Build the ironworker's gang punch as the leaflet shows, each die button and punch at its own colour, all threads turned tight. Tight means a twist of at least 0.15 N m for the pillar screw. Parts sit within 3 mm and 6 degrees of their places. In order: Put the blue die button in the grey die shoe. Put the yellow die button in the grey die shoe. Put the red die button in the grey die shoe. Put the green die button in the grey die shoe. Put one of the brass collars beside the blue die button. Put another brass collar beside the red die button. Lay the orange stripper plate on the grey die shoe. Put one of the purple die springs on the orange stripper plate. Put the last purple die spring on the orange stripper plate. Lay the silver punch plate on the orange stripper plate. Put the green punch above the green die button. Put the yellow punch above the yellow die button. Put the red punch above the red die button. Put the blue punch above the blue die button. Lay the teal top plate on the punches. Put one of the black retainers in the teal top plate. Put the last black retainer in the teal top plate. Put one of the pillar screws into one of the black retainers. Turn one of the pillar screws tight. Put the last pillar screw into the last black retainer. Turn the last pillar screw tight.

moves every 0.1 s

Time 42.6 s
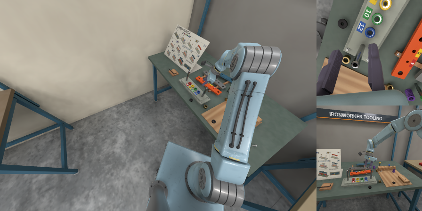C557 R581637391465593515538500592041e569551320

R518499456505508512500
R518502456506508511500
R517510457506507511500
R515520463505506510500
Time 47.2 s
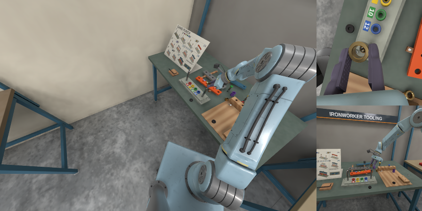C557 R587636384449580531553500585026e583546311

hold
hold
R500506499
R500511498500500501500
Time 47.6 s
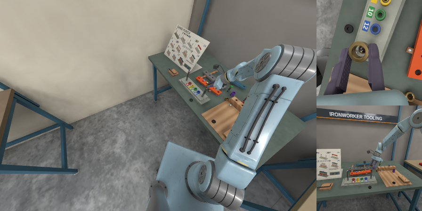C557 R587638384449580532553500585026e583547311

R500512499
R500511500
R500512500
R500516499
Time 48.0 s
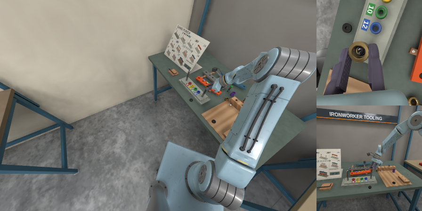C557 R587644384448579532553500585026e585550313

R500523499
R501530500
R501533499
R500532499
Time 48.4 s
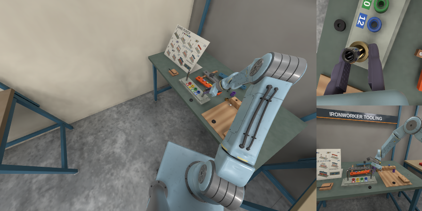C557 R587656384448579532553501585026e588556317

R500529499
R500525500
R500518500
R500511500
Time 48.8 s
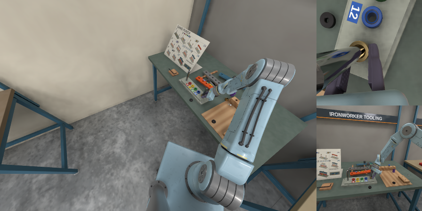C557 R586667384448579532553500585026e591563321

hold
hold
R500502500500500500510
hold
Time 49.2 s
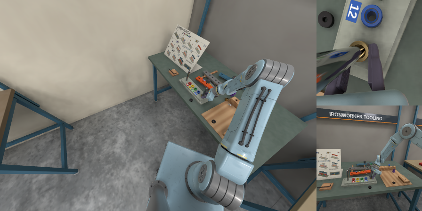C557 R587667384448579532553500585026e592564321

hold
hold
R500499500
R501494501
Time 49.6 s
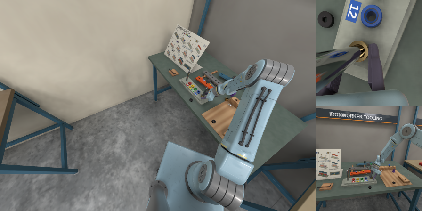C557 R587667384448579532553500585036e592564321

R501483501
R500470501
R499462500
R500460500
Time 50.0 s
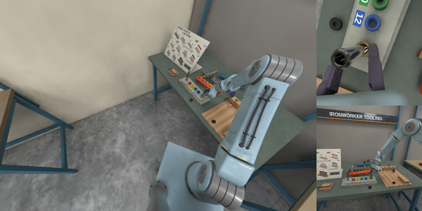C557 R587656384448579532553500585036e588557317

R508467499499502499505
R520479498498506497500
R533495498496510495500
R544508497495513493500
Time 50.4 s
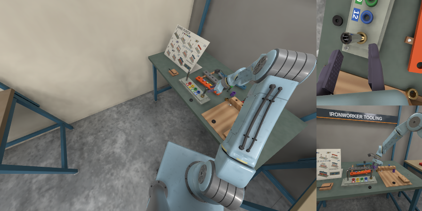C557 R595646384455583533560500580041e586551314

R549516496494514492500
R550518495493514492500
R550517495493515493500
R549517495493515494500
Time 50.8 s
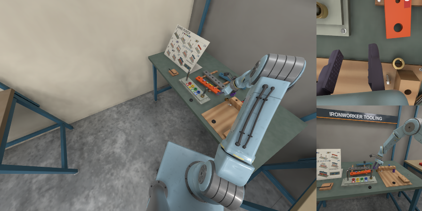C557 R617654382472590533576500565041e589557317

R547516495492514494500
R544516495492513494500
R533512496494510496500
R523508497496507497500
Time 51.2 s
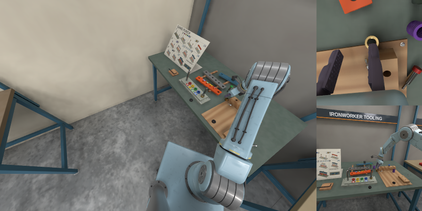C557 R634660380483595527586500551041e592566322

R513504499
R504502500500501499500
hold
R499500500500500500500
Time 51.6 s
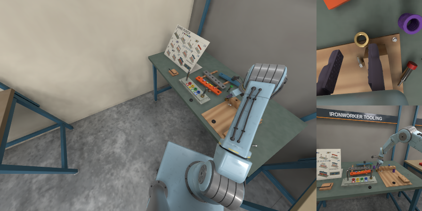C557 R639661379487596526588500547041e593568323

hold
R500500500500499501500
R500502500500497501500
R499504501499494502500
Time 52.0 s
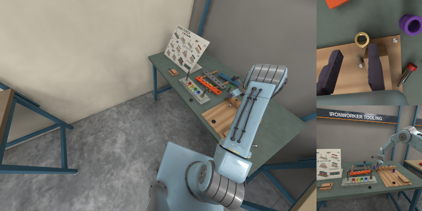C557 R639662379485596525587501549041e594568323

R499505501499492503500
R499506501499490503500
R499507501498489503500
R499508501498489503500
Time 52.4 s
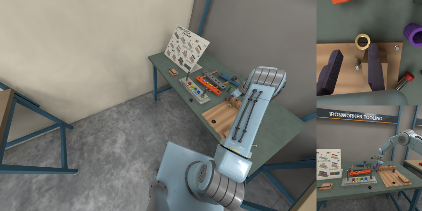C557 R638664380478595520579505561041e598573323

R499510501498490503500
R498513501499492503500
R499517501500496501500
R500517499500499500500
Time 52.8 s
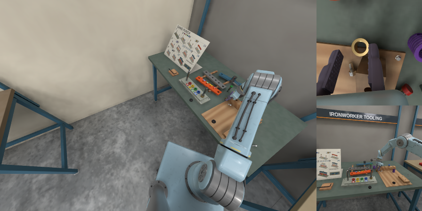C557 R638671380473595516572509569041e601580324

R499514499
R499508499
R499503499
hold
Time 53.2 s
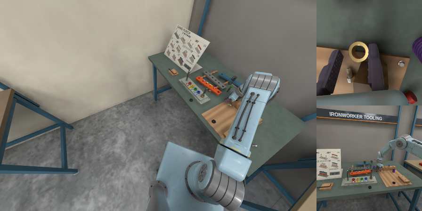C557 R637674380472595516572509569041e601582325

hold
R500500500500500500460
hold
hold
hold
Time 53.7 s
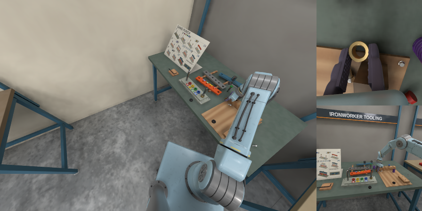C557 R637674380472595516572509569026e601582325

hold
hold
hold
hold
R500495500
